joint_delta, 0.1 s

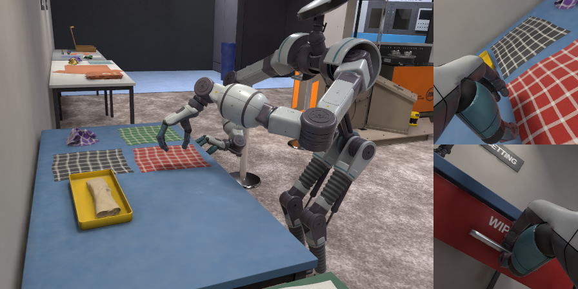R joints 66 62 -103 114 -67 -80 128, 595 -279 750, 84 -1 -54, 54 0 84, 1, tips 22 47 152, 29 67 153, 6 68 154. L joints 90 37 -67 102 39 -79 56, 810 94 945, 3 2 -100, -100 5 -3, 56, tips 21 -20 153, 30 -96 155, 6 -96 154. Torso joints 453. Base. Camera 1196 1431 1433, -37 -87 -33, -93 38 4

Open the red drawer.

R495505499510495493496499t503527489i500483493m501491495 L500501500503500499501501t500500500i500500500m500501500 B500500500
